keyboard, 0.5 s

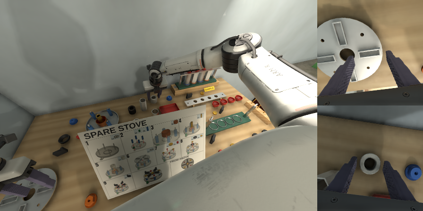R -33 502 518, -10 95 29, 95 1 30, 58. L -441 490 29, 4 99 -15, 95 0 31, 70. Base. Head -24 49. Camera 1368, 0 75 66, 100 0 0

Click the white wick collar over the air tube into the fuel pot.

R> r10 x24
